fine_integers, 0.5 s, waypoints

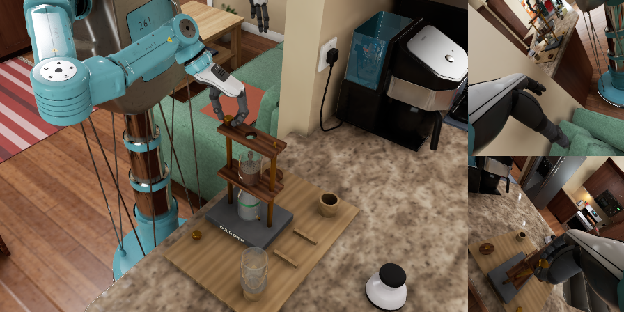R 405 -166 329, 0 -1 -100, 100 5 0, 21, tips 16 29 124, 21 65 125, 4 65 125. L 200 510 244, 0 0 -100, -64 77 0, 96, tips 15 12 123, 21 -106 124, 4 -106 125. Base. Camera 772 -912 938, -32 68 -66, 91 42 -1
40515,-16566,32898,21641,22719,-56,2064,1616,2935,12410,2114,6477,12537,412,6522,12529,20006,51000,24362,10729,-29511,-21,9600,1523,1199,12310,2116,-10566,12424,411,-10620,12530,0,0,0

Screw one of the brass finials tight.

40334,-16650,32698,9795,29909,-77,2778,1537,2562,12407,2123,6816,12443,407,6950,12538,19970,50958,24346,10729,-29513,-31,9600,1523,1199,12310,2116,-10566,12424,411,-10620,12530,5,-48,4
